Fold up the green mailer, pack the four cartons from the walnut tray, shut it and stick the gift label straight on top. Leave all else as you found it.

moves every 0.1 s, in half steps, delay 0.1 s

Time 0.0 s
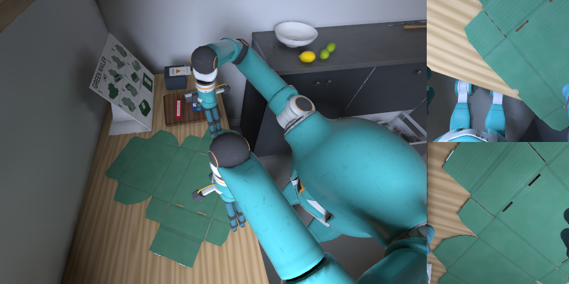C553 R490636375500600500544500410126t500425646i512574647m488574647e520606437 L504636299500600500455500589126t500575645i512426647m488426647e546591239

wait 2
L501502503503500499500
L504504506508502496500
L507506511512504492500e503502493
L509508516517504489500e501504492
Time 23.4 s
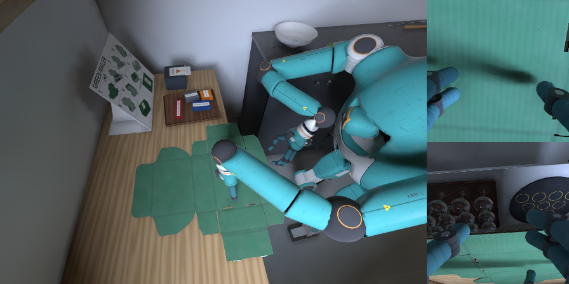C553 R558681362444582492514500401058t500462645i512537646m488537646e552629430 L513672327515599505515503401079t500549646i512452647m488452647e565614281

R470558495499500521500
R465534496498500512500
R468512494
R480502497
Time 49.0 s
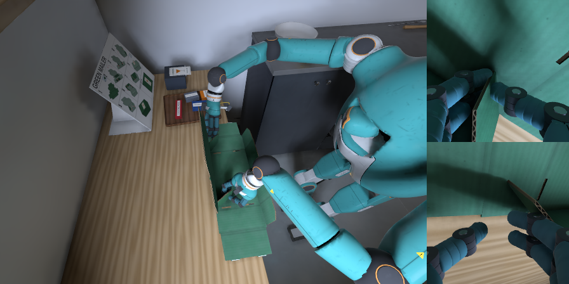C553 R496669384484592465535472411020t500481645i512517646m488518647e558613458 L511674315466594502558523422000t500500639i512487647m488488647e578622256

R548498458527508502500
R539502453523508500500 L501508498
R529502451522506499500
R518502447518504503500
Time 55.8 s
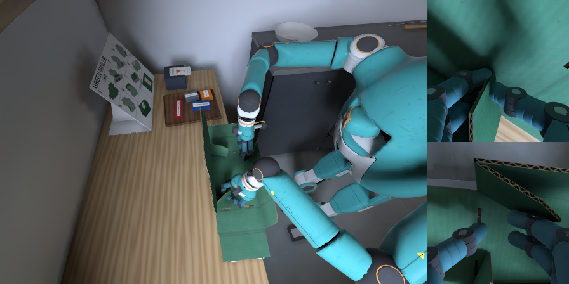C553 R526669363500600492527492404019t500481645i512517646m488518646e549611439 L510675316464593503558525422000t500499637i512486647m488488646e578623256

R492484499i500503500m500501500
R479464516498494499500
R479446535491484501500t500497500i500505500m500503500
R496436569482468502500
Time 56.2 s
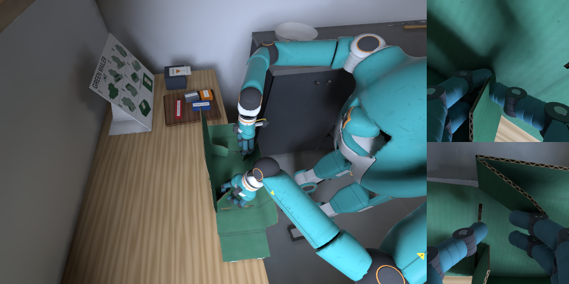C553 R524659367500599489535490407023t500480645i512521646m488519646e549607441 L510675316464593503558526422000t500499637i512486647m488488646e578623256

R513436590476458502500i500502500
R512460564480470501500
R502488524i500499500
hold
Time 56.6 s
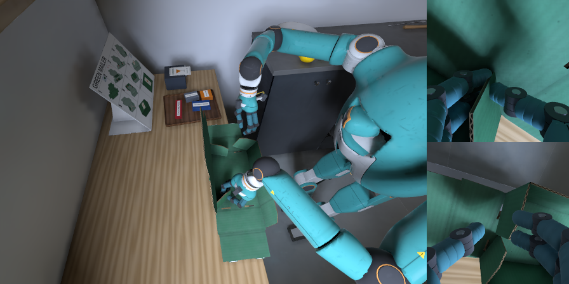C553 R526652378502598478551481416026t500478645i512522646m488521646e557604458 L510675316463593503558525422000t500499637i512486647m488488646e578623256

L504548495
hold
hold
R493504497
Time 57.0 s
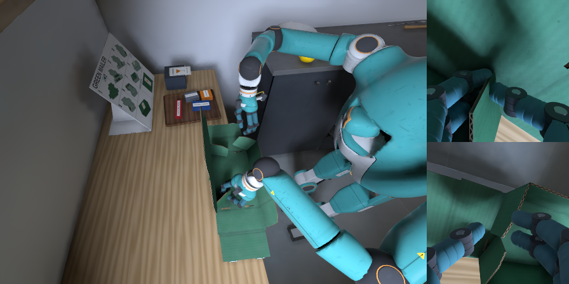C553 R526652378502598479550481416026t500478645i512522646m488521646e557604458 L510675316463593503558526422000t500499637i512486646m488488646e578623256

R491504497
Re499492497
hold
hold
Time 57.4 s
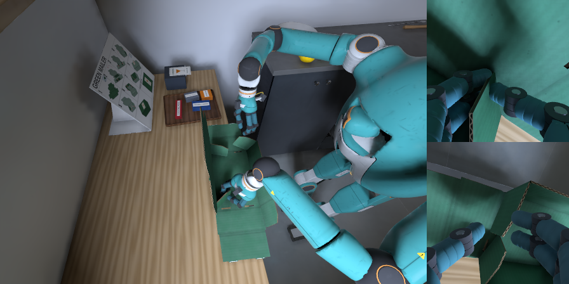C553 R526652378502598479550481416026t500478645i512522646m488521646e556603457 L510675316463593503558525422000t500499637i512486647m488489646e578623256

hold
R506528560491482512500t500492500i500508500m500509500 L504534495
R515554619481464523500t500490500i500510500m500511500 L502520494
R522562636477456528500t500491500 L501506496
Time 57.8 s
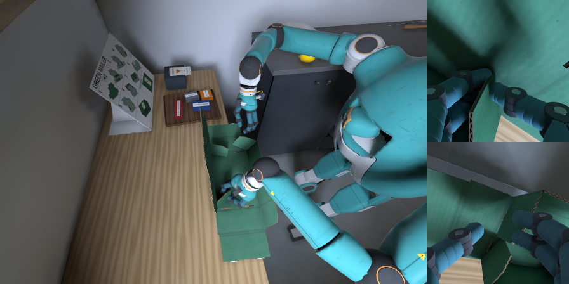C553 R527658390497596472562480424037t500472645i512527646m488527646e567604471 L510675316465593503558525422000t500499638i512486647m488488646e578622256

R520558612477456528500 L500496496
R513558575478460526500 L498496495
R508560548481464523500
R503562527488478515500e528506517 L501510498
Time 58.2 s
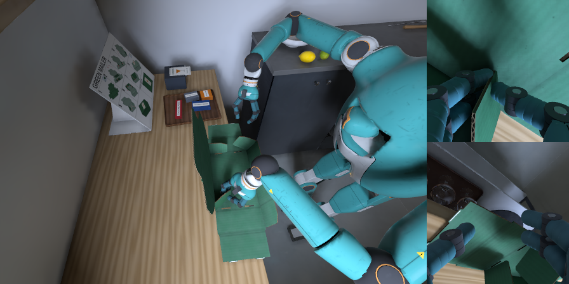C553 R530670408490589455585484449046t500468645i512531646m488532646e586601487 L510673315466594502558523422000t500501639i512488647m488488647e578621256

R500560513 L500516500
R499558504 L501524498t500490495i500518492m500519491
R499554502 L501530498
R499536502 L503534497
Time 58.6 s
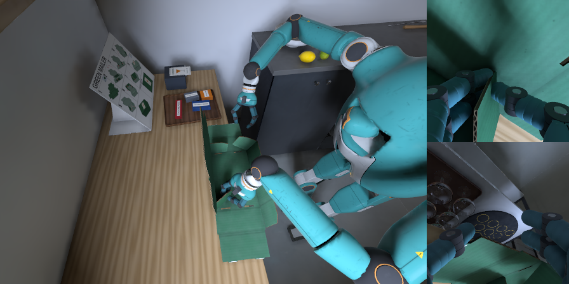C553 R530681410489588453587485452047t500468645i512532646m488532646e587606487 L510674315465594502558523422000t500500639i512487647m488489647e578622257

L503542497
R498504499 Lt500492497i500520491
L506542496
hold
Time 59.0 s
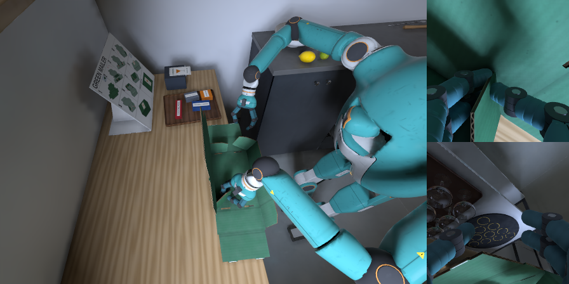C553 R531683410489588453587485452047t500468645i512532646m488532646e587607486 L510675316464593503558525422000t500500638i512487647m488489647e578623256

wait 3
R496500499
R496498499
hold
hold
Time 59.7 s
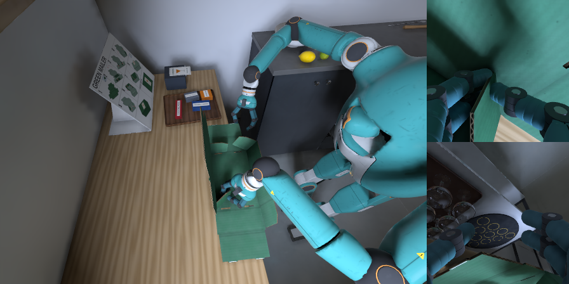C553 R531683410489588453587485452047t500468645i512532646m488532646e587606487 L510675316464593503558525422000t500500638i512487647m488489647e578623256

hold
hold
L506544496
hold
L506546496
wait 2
R497510484
R499516470t500498500i500502500m500502500
R499500468504500501500
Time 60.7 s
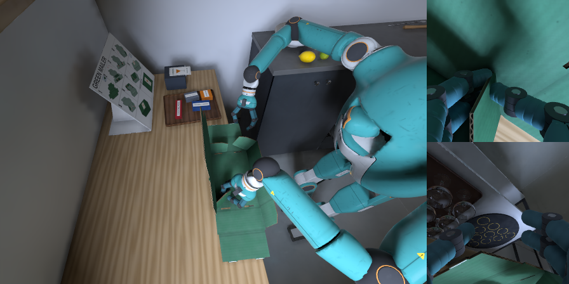C553 R531684408489588453587485452047t500468645i512532646m488532646e585609485 L510675316463593503558525423000t500499638i512487647m488489647e578623256

R499474478507502505500t500495500i500504500m500504500
R500446483509502505500
R499428485509500505500t500496500i500504500m500504500
R500434487507498505500t500495500i500504500m500504500
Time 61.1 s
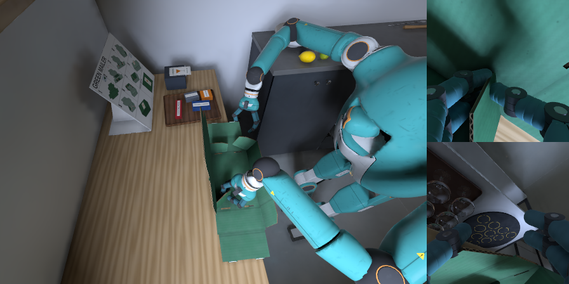C553 R531674403485590458587491451056t500463645i512535646m488535646e584604485 L510675316463593503558525423000t500499638i512487647m488489647e578623256

R500454487506494502500t500494500i500505500m500505500
R500470489504492500500t500493500i500505500m500505500
R499478491503490499500t500494500i500505500m500505500
R500484494503488499500t500493500i500505501m500505501
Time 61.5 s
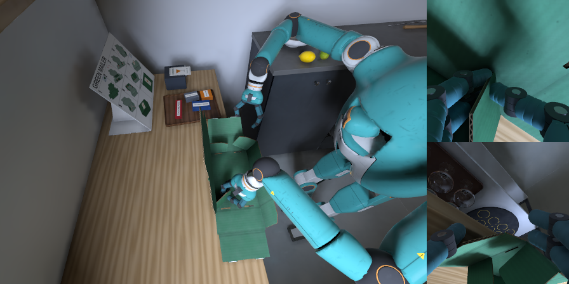C553 R532666401486591460589494454066t500456645i512540646m488540646e582601484 L510675316463593503558525422000t500499638i512487647m488489647e578623256

R500486494502488501500t500493499i500505500m500505500
R501486492502488501500t500493499i500505500m500505500
R498488493503488499500t500493500i500505500m500505500
R497486490503488499500t500493500i500505500m500505500
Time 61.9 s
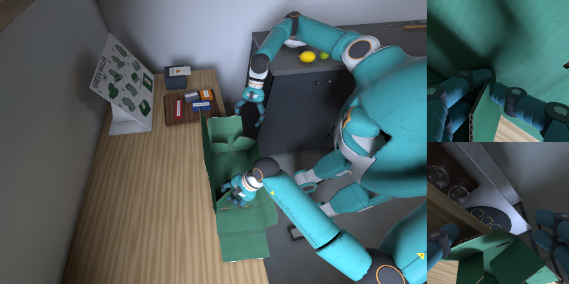C553 R533663400490591461593494463081t500448645i512546647m488546646e581601484 L510675316463593503558525422000t500499638i512487647m488489647e578623256

R499484487502488501500i500504500m500504500
R498480478507490505500t500495500i500505500m500505500 L506546496
R497474467511490506500
R495472451515490510500t500495500i500505500m500505500
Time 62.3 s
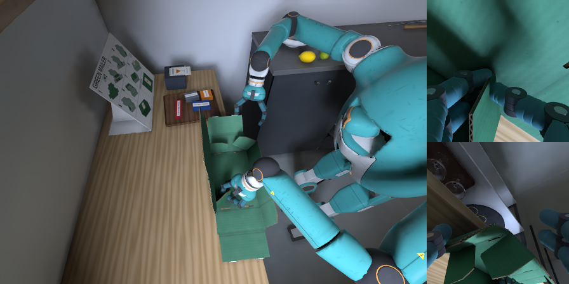C553 R534658395490593464595499470092t500442645i512552647m488552647e577601481 L510675316463593503558525422000t500499638i512487646m488489647e578623256

R494474440519490513500t500497500
R494482436522490515500t500496500i500505500m500505500e432506436 L506548496
R496488437525490514500
R497496439524492515500t500496499i500505500m500505500
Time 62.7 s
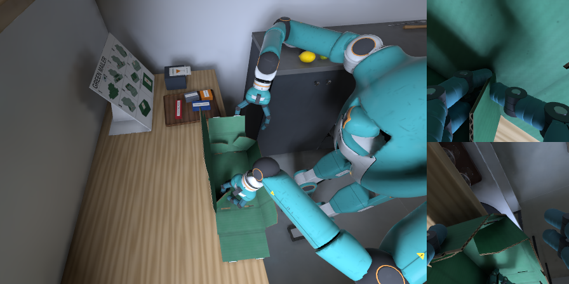C553 R533653385483596476597511477101t500438645i512556647m488556647e563602468 L510675316463593503558526423000t500499638i512487646m488489647e578623256

R498504444523494517500t500497499
R498512452522496517500t500496499i500504500m500504500
R498514461519498518500t500500501i500500499m500499500
R496512471513500516500t500502501i500499500m500499500
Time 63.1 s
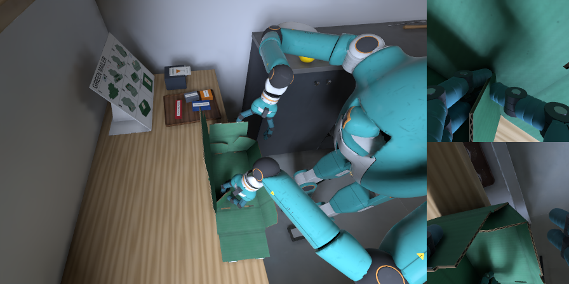C553 R533654373470595493594529484109t500434644i512560647m488560647e553604452 L510675316463593503558526423000t500499638i512487646m488489647e578623256

R493510478508502512500t500508502i500497500m500496500
R491510484507504511500m500498500
R488508485507504511500t500514502i500493501m500493501
R487508489507502511500t500521501i500487501m500487501
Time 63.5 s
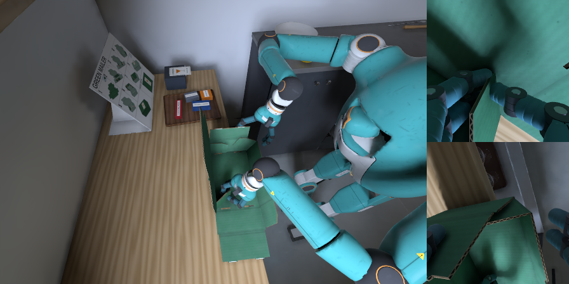C553 R532655369460592499591539483099t500440646i512557647m488556647e550605445 L510675316463593503558526423000t500499638i512487646m488489647e578623256

R486506491505502510500t500529500i500480501m500480501
R489504494502502505500t500525498i500482500m500482500
Rt500518497i500487499m500486499
Rt500510497i500493498
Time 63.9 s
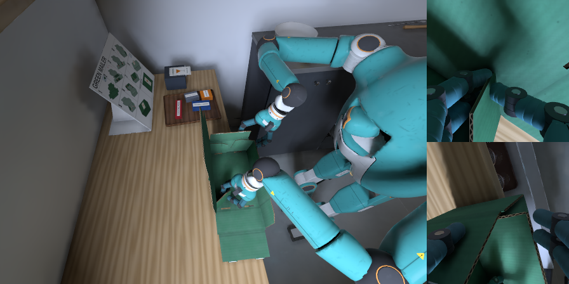C553 R531655369456590502588544483060t500462646i512538648m488540648e549606442 L510675316463593503558526423000t500499638i512487646m488489647e578623256

Rt500506498
Rt500507499i500494499m500493499
R497504497502498501500t500505500i500497500m500494500
R496506492507500509500t500500501i500504501m500502501
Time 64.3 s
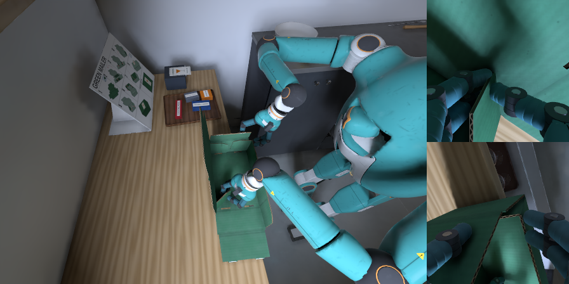C553 R530655369455589502588545483050t500465645i512531646m488533646e549606442 L510675316463593503558526423000t500499638i512487646m488489647e578623256

R496506488510502519500t500485501i500519501m500517501
R494506483509502521500t500499500i500502500m500501500e489496462
R489504483507498515500t500486500i500515500m500514500e491484467
R487506484504488501500t500505499i500493499m500492499e495474490
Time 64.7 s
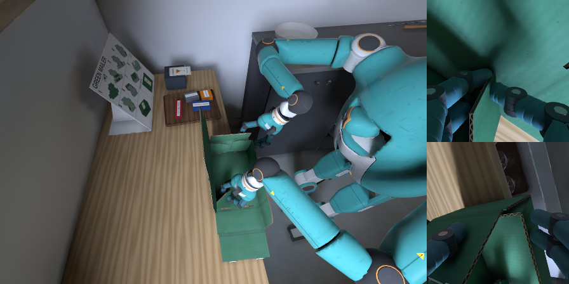C553 R530656367445583509581556484065t500458646i512540647m488541647e547605435 L510675316463593503558526423000t500499638i512487646m488489647e578623256

R484508486500480487500t500509499i500492499m500491499e500478511
R483510487499480480500t500507500i500491499m500491499
R483510489498484476500t500508500i500494500m500492499
R486512491498488471500
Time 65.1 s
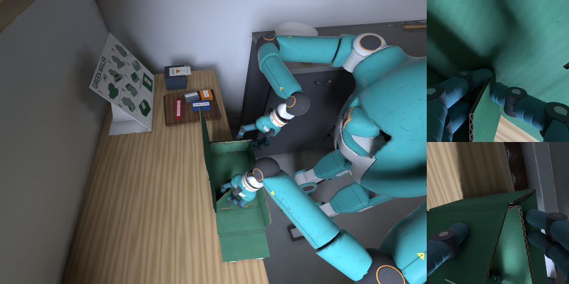C553 R528657364451587503587549495057t500462645i512535646m488537647e547601437 L510675316463593503558526423000t500499638i512487646m488489647e578623256

R486514493499492470500
R488514493499496470500m500497500
R488514493499498470500
R489514494500500472500
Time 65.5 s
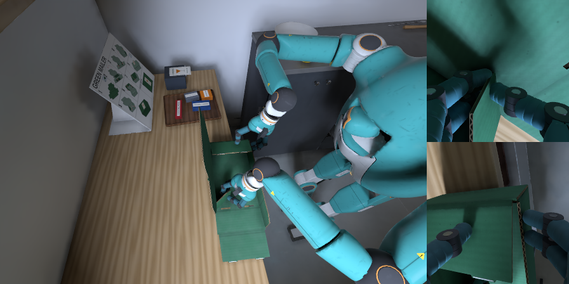C553 R527658363469595500595531498051t500465645i512533647m488534646e547601438 L510675316463593503558526423000t500499638i512487646m488489647e578623256

R491514497499500474500
R493512497500500483500
R494512498499500491500
R494514498
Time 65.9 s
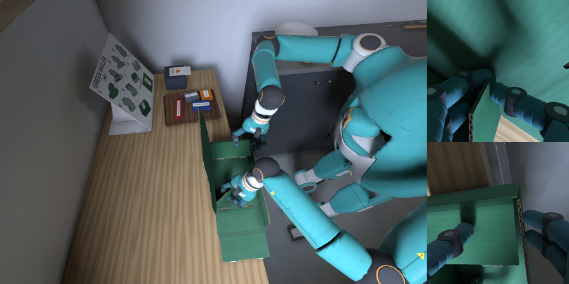C553 R526658363480598500598520498050t500466645i512533647m488535647e547601437 L510675316463593503558526423000t500499638i512487646m488489647e578623256

hold
R494512498499500491500
R491504501501500468500
R485496501500498449500m500499500
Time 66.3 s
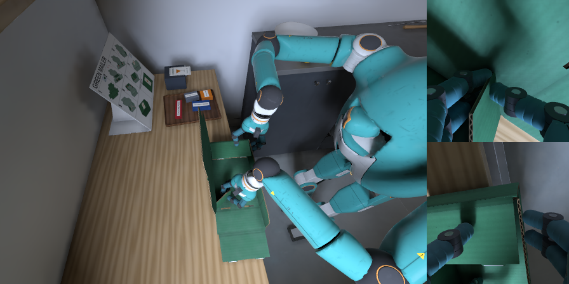C553 R526657363488599501599512497050t500466645i512533647m488534647e547601436 L510675316463593503558526423000t500499638i512487646m488488647e578623256

R481498499498498448500t500504500i500496500m500496500
R475504499498498461500t500506499i500494499m500495499
R458512497498498482500t500506499i500494499m500494499
R443516494499500504500t500496502i500501500m500499500
